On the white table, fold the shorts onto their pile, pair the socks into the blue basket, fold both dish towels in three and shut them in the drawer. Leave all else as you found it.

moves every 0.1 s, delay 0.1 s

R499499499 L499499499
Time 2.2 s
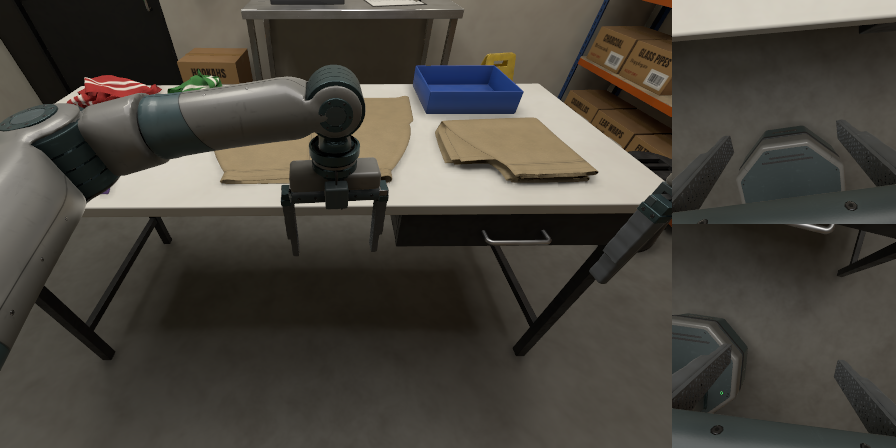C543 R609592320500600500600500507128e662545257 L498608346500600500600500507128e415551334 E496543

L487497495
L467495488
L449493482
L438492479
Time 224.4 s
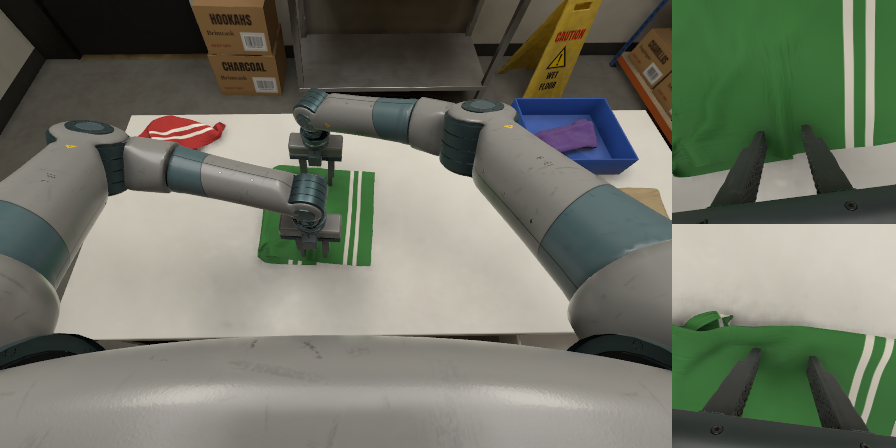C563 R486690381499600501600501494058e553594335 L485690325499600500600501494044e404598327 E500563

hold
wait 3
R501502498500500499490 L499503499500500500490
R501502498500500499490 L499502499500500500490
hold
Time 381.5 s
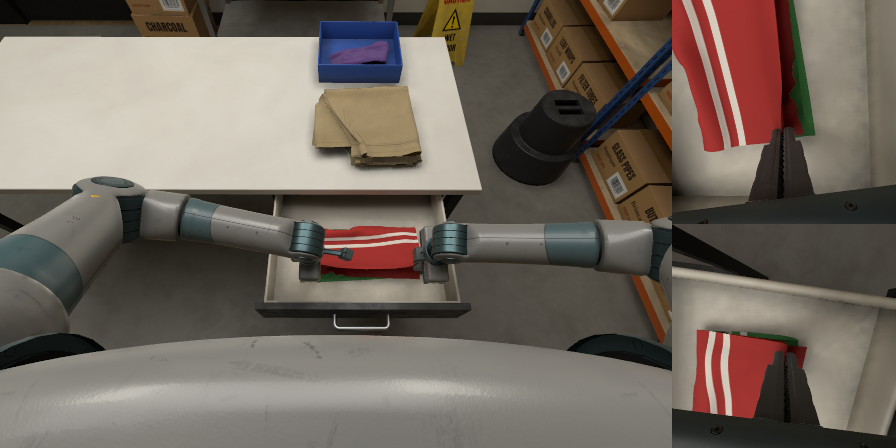C563 R555712324500599517500517401003e629608292 L483713324500599516499516401003e404615314 E500563

hold
hold
R500500499
L500499499
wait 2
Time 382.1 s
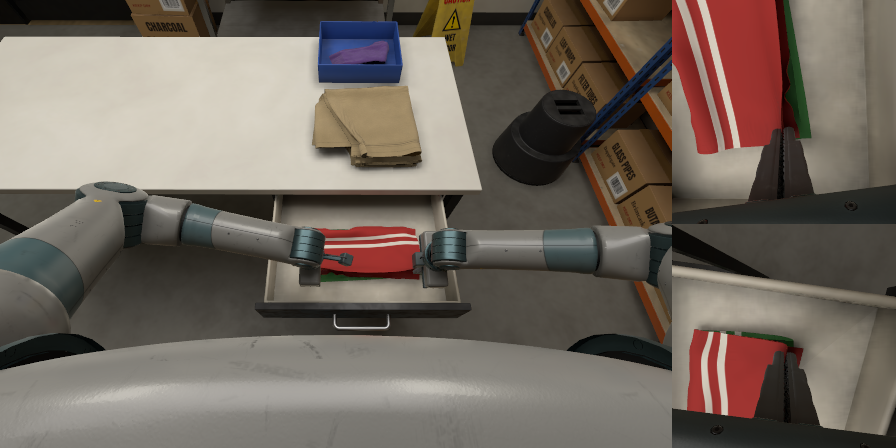C563 R555714322500598518500518402003e628609291 L483714323500598517499517402003e404617313 E500563

hold
hold
R500499500
hold
hold
R500499499500500500522 L499499500500500500522
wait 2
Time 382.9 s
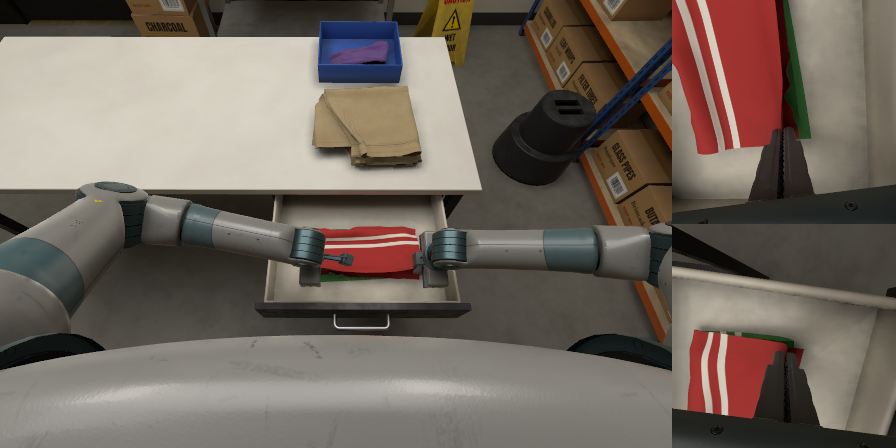C563 R556714323500598518500518402017e628609291 L483714323500598517499517402017e404617313 E500563

hold
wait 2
R499492498 L500492497
R499484496 L500484496
R501473495 L500473493e495488508
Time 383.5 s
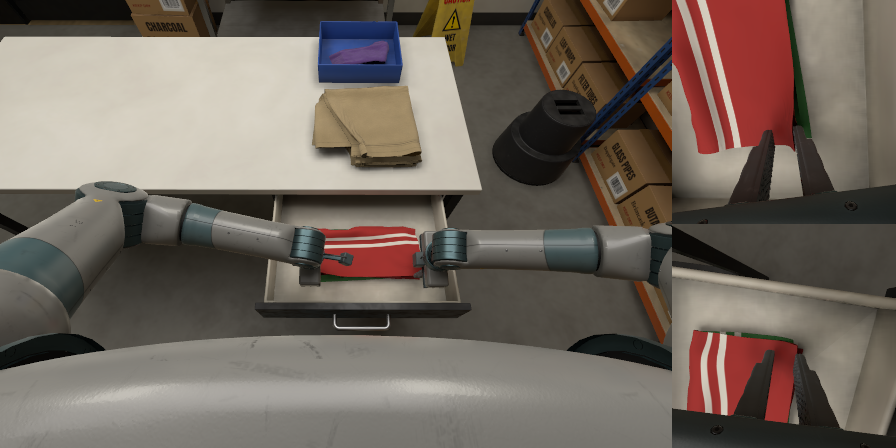C563 R556713322500598517500517402025e629609291 L483714323500598517499517402025e404617313 E500563

R504465493498500499500 L499465490499500500500
R507460493496500499500 L499461488496500500500
R509459492494500500500 L500459487494500500500
R512459492493500500500 L500459486493500500500
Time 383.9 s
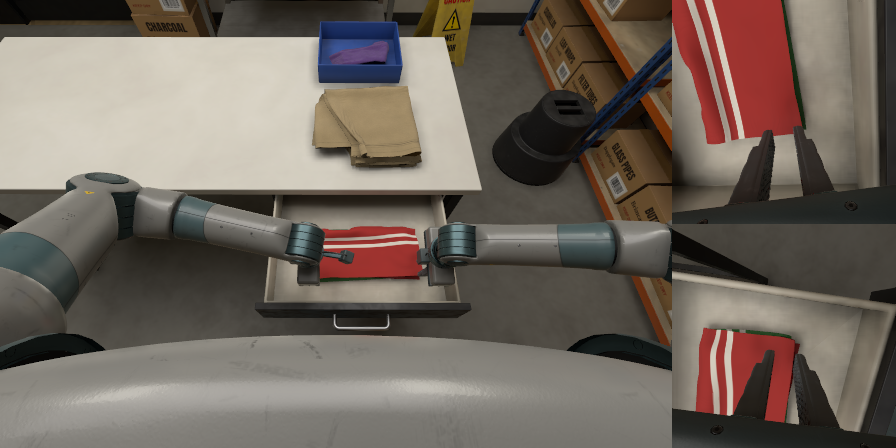C563 R557704321500599516500516401025e632605291 L483704321500599516499516401025e402613316 E500563

R513460492492500500500 L500459486493500500500
R512466493493500500500 L499465487493500500500
R509474494495500500500 L499473490494500500500
R505484496497500500500 L499484493
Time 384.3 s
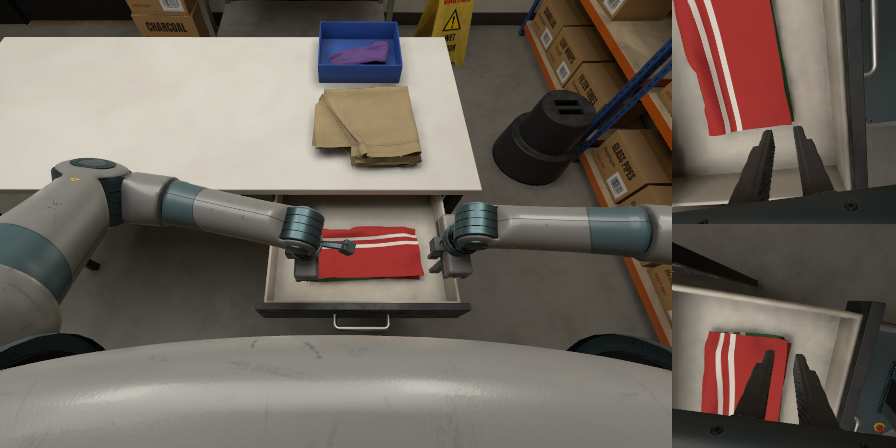C563 R561691318500600508500508400025e638596291 L483691317500600509499509400025e400608319 E500563

hold
hold
hold
hold
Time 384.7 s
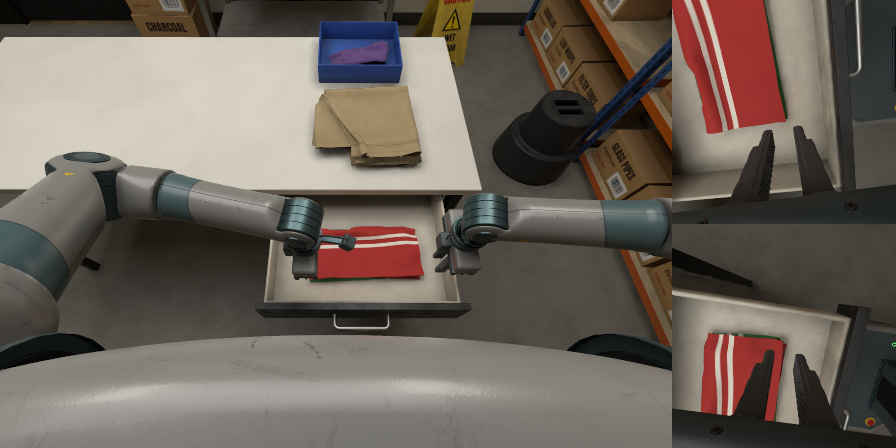C563 R562687318500600505500505400025e639594291 L483687315500600505499505400025e400606320 E500563

R502495500e501493504 L504499491500500500497
R506491501499501500500e503490503 L509498482499500500492
R510486502498501500500 L515498468497500500500
R513483502497500500503 L520497460496499500494
R516481503497500500500 L523497453495499500500e528517498
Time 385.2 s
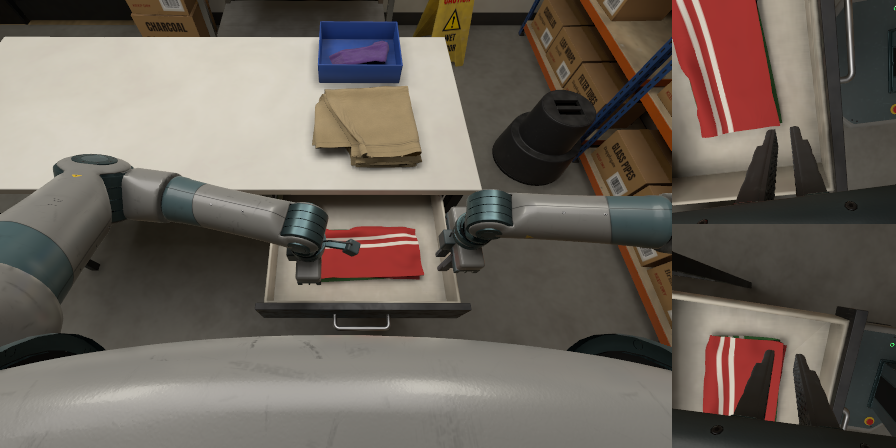C563 R563686318500600505499505400025e641591291 L485687312500600505499505400017e403608320 E500563

R517480503497500500500 L525497452495500500500
R517479503 L526500452495500500500
R517479503498500500500 L527504453496500500496
R518479502 L528509456496500500500
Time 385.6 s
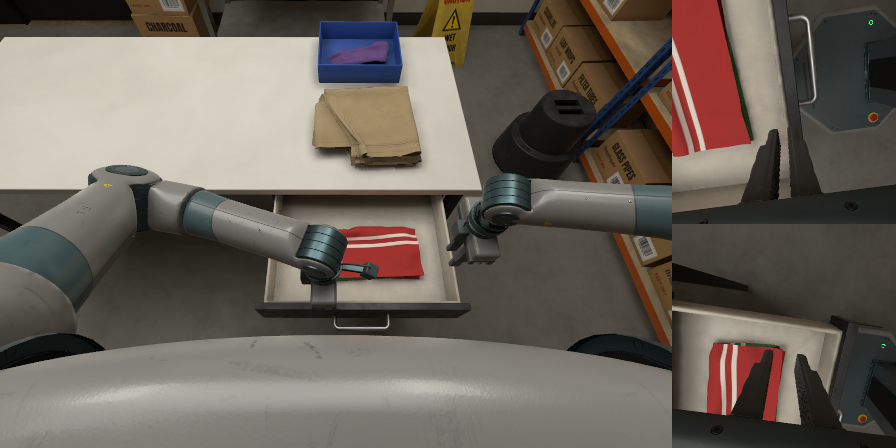C563 R569679319500600501499501400028e644585289 L494687296500600499500499400011e412614319 E500563

R518479502499500499503 L529514458497500500495
R518480502 L529519462497500500500
R517481502 L526524467
R516482502500500500500 L520532477498500500500
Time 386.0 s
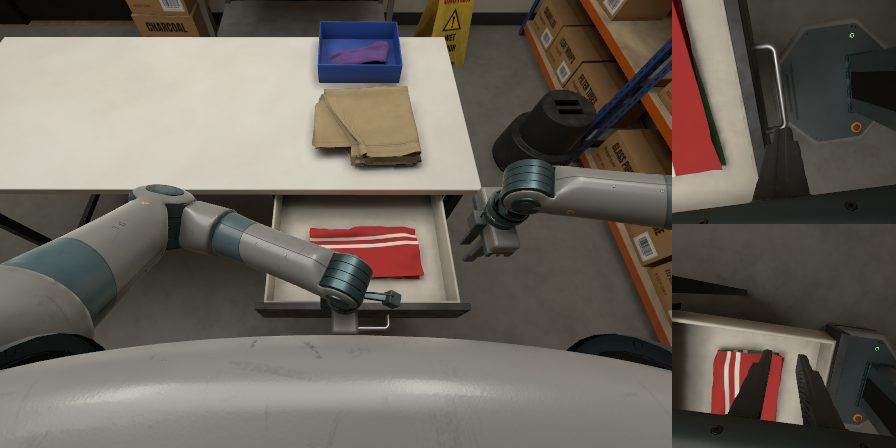C563 R575673320500600500499500400031e648580286 L503691282500600495500495400000e423623314 E500563

R514484501 L514540486
R512486501 L508546493
R511487501 L505548497
R509489501 L503542499e503510488
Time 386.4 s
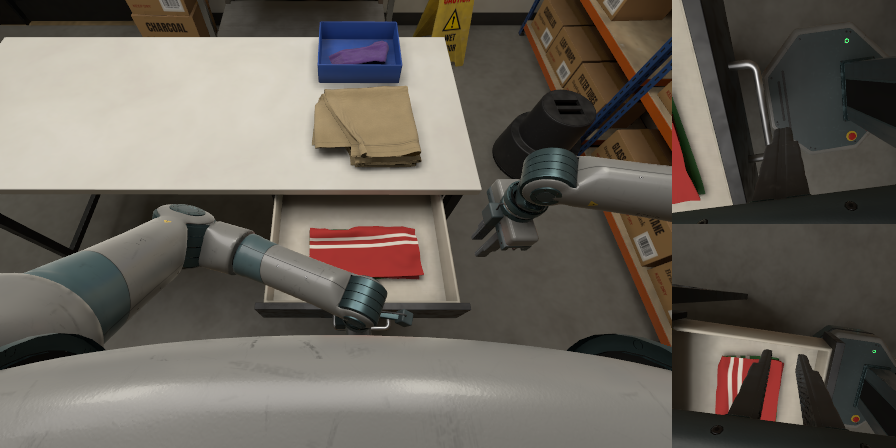C563 R580668321500600500499500400031e651575283 L508701277499600493500493400000e429629308 E500563

R507491500 L502533499e503506492
L501520499
hold
hold
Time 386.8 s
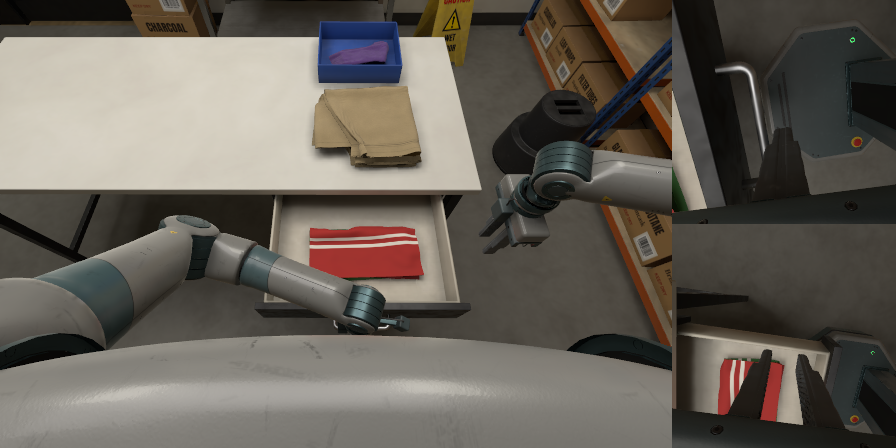C563 R583665322500600500499500400031e653573281 L510715276499600493500493400000e430632305 E500563

hold
hold
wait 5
L500499506
L500499513
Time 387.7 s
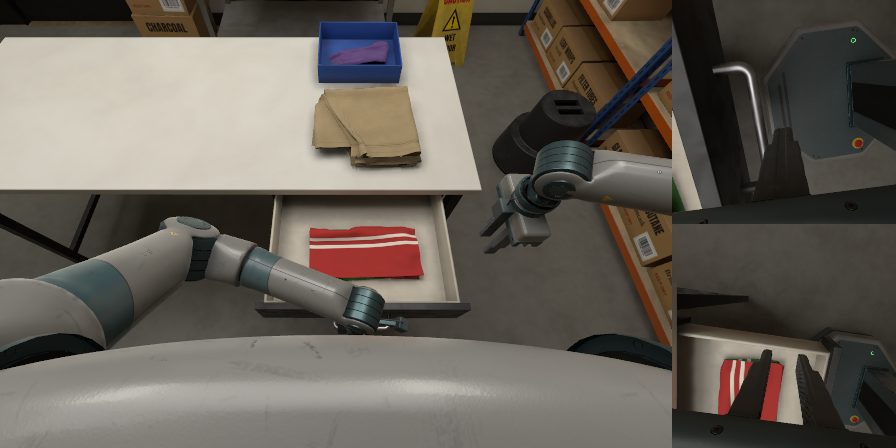C563 R583665322500600500499500400031e653573281 L510716276500600493500493400000e430632304 E500563

L499499522501500499500
L499499529502500499500
R498499499 L499499538504500499500
L499499543505500500500
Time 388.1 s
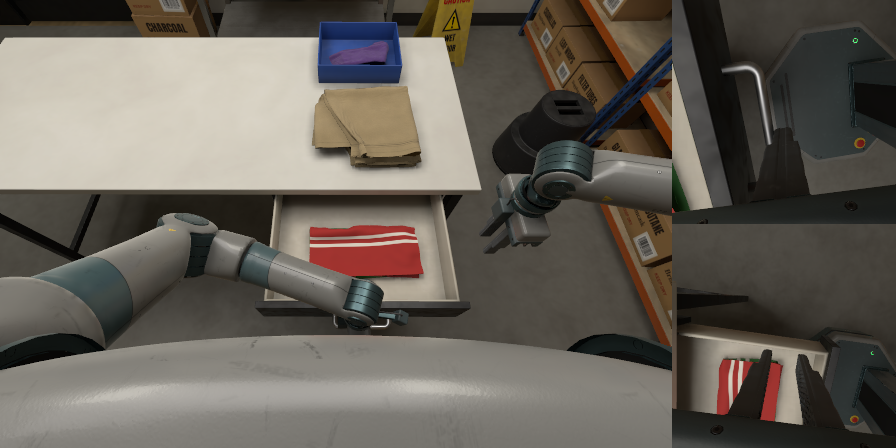C563 R583665322500600500499500400031e653573281 L510716281500600493500493400000e430631307 E500563

L499499544505500500500
R499499500 L499499543505500500500
L499498543506500500500
L499498543506500500500
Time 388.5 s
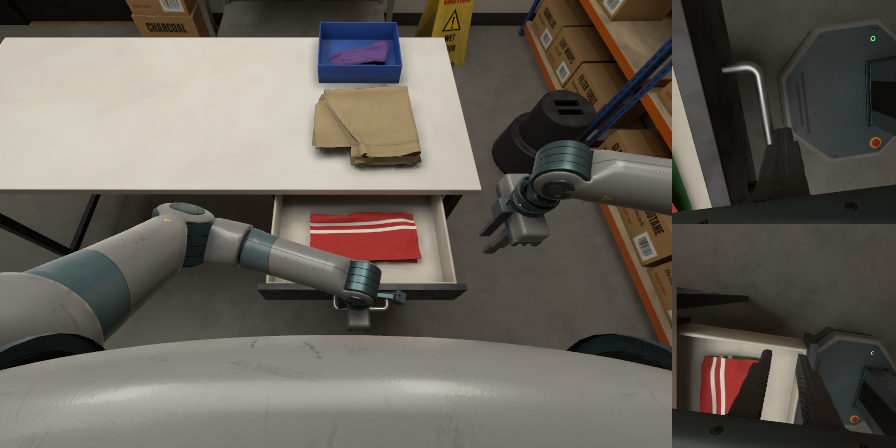C563 R583665322500600500499500400031e653573281 L510716292500600496500496400000e429628310 E500563

L498498543506500500500e501487514
L498498543506500500500e502486514
L498498543506500500500
L498498542506500500500
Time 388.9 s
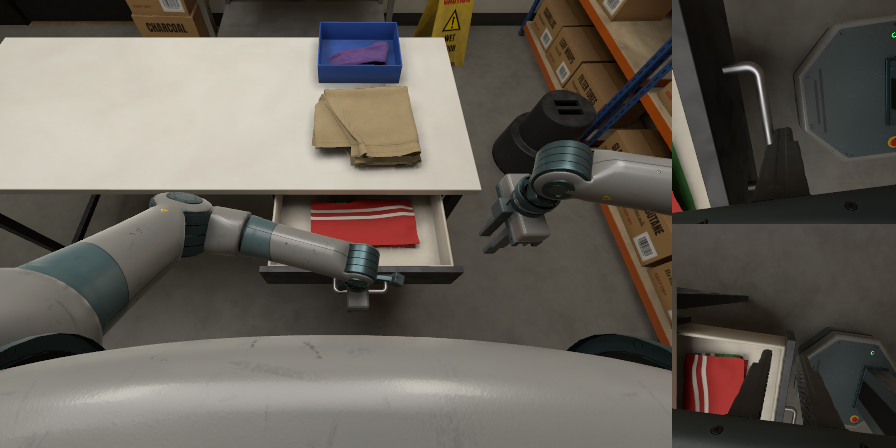C563 R583665322500600500499500400031e653573281 L510716303500600500500500400000e429624314 E500563

L498498543506500500500
L498497543506500500500
L498497543506500500500
L498497543506500500500
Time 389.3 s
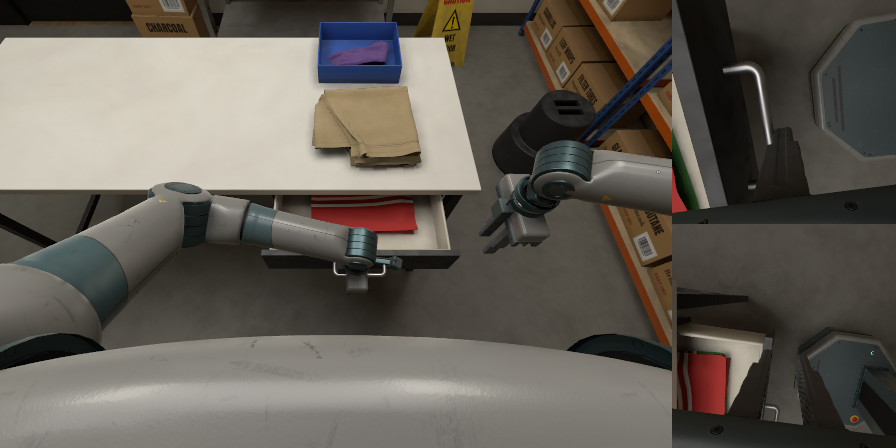C563 R583665322500600500499500400031e653573281 L510716316501600505500505400000e429621317 E500563

L498497544506500500500
L498497544506500501500
L498496543506500501500
L498496543506500501500
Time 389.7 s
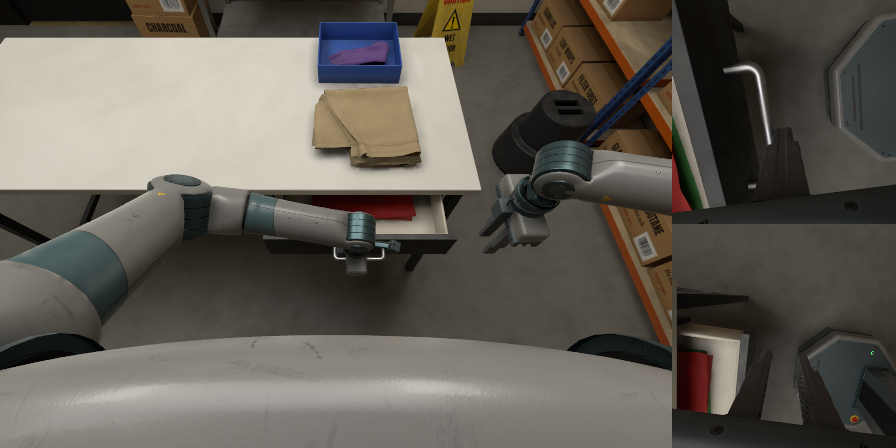C563 R583665322500600500499500400031e653573281 L510716328501600509500509400000e430619319 E500563

L498496543506500500500e506489511
L498496543507500500500
L498496543507500500500
L498495542
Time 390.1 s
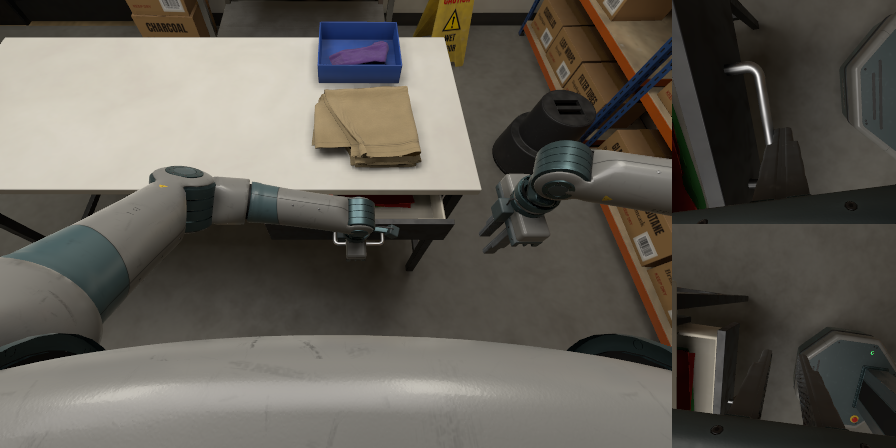C563 R583665322500600500499500400031e653573281 L510716338500599512500512401000e432616321 E500563

L498495537505500500500
L498495530505500500500
L498495520
L498495513
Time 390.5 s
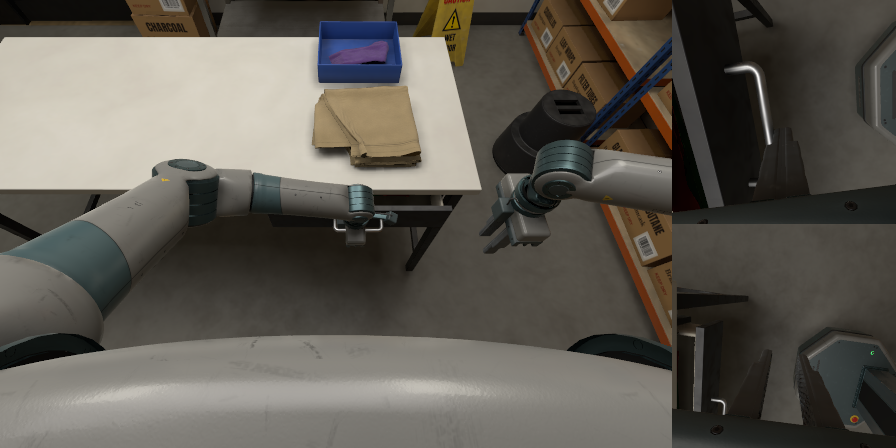C563 R583665322500600500499500400031e653573281 L510716349501599516500516401000e434614323 E500563

hold
hold
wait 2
L498495508
L498495511
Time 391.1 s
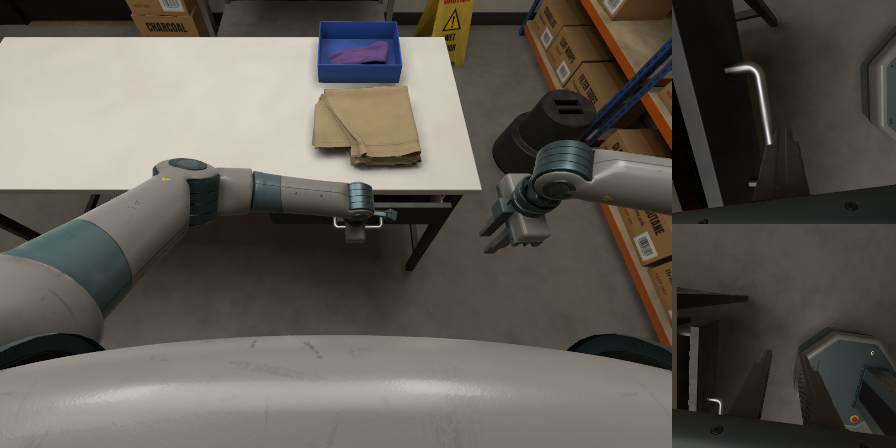C563 R583665321500600500499500400031e653573281 L510716352501598518500518402000e434614323 E500563

L498495513
L498495514
L498495514
L497494514
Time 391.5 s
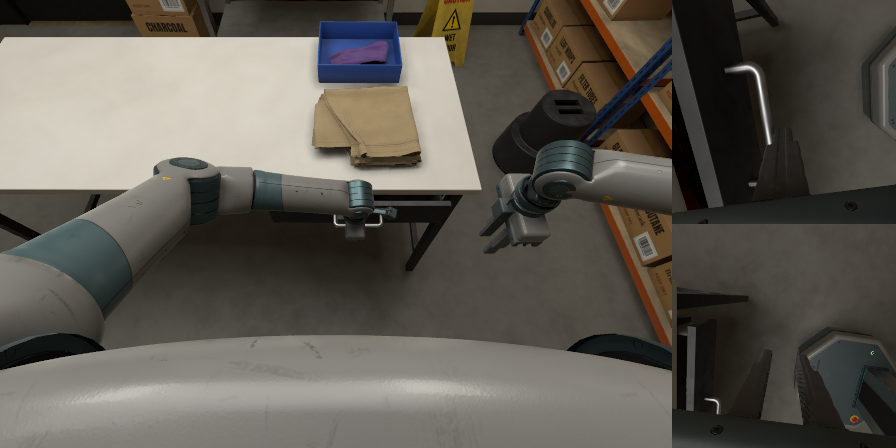C563 R583665322500600500499500400031e653573281 L510716353501598518500518402000e435614323 E500563

L497494513503500501500
L497494514
L497494514
L497494514
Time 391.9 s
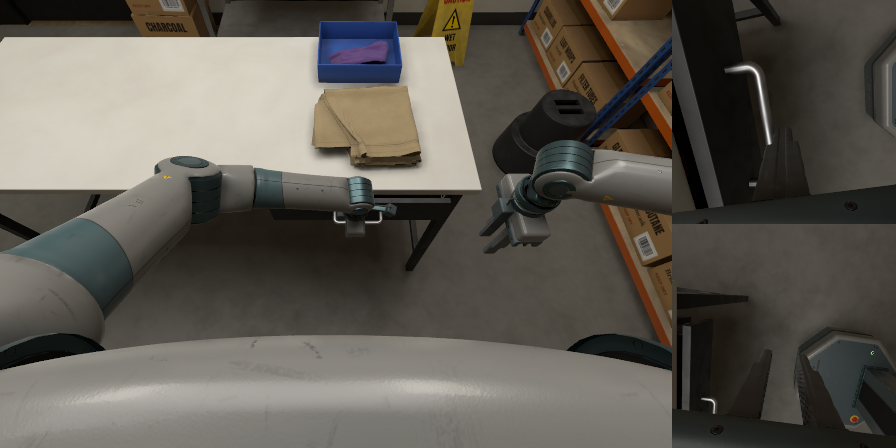C563 R583665321500600500499500400031e653573281 L510716356501598518500518402000e435613323 E500563

L497494514
L497494514
L497494515
L497493515
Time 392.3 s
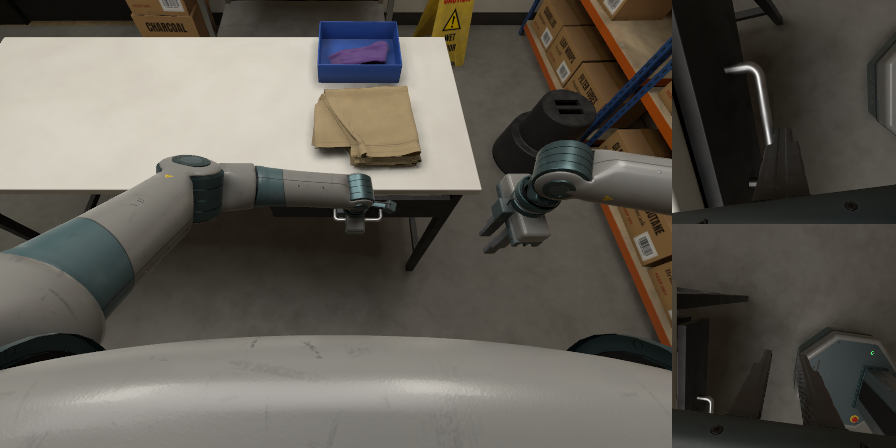C563 R583665321500600500499500400031e653573281 L510716358501598518500518402000e436613324 E500563

L497493514
L497493514
L497493514
L497493515
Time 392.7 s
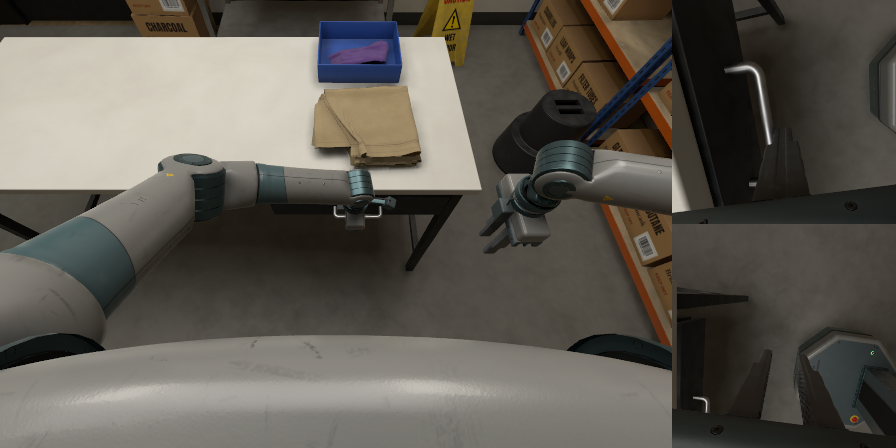C563 R583665321500600500499500400031e653573280 L510716361501598518500518402000e437613324 E500563

L497493515503501501500
L497493515
L497493514
L497492514503500501500
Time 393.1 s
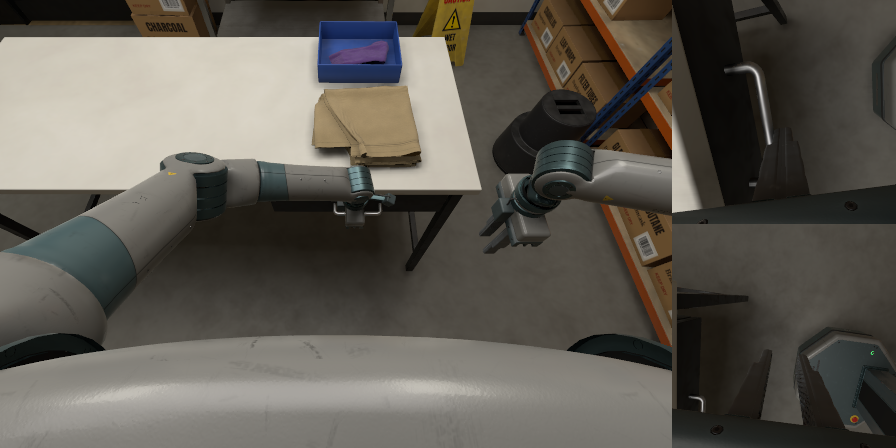C563 R583665321500600500499500400031e653573280 L510716363501598518500518402000e438612324 E500563

L497492514
L497492517e505492505
L496492519504500501500
L499499499500500500500
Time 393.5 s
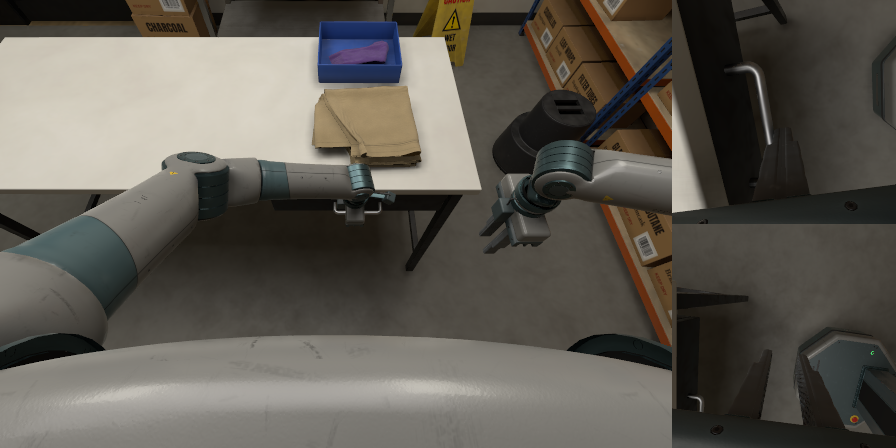C563 R583665322500600500499500400031e653573281 L510716364500598518500518402000e439612325 E500563

hold
hold
hold
hold
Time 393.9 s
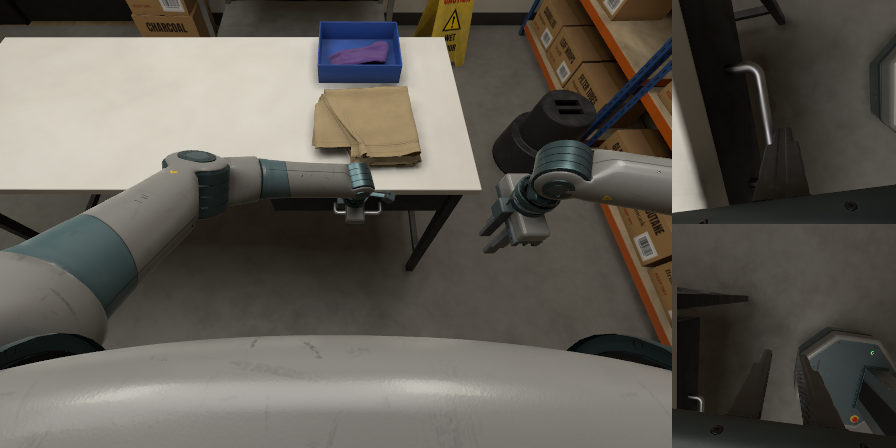C563 R583665322500600500499500400031e653573281 L510716364501599516500516401000e439612325 E500563

hold
L498498490502500500500
L495496478502500500510
L489490464502501500506
